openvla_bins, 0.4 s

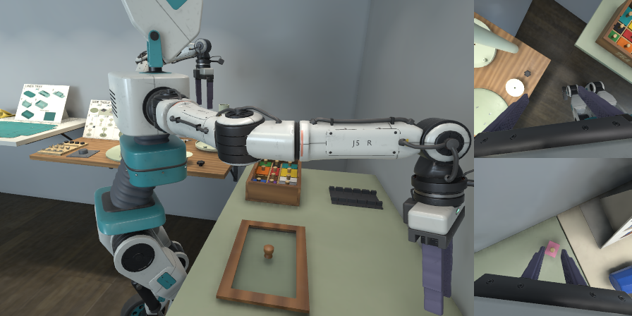R 328 225 474, 12 98 18, -72 21 -66, 42. L -156 -256 1380, -2 95 32, 46 29 -84, 128. Camera 480, 2 -95 -32

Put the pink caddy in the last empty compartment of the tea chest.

128 136 130 128 128 128 83 128 128 128 128 128 128 255
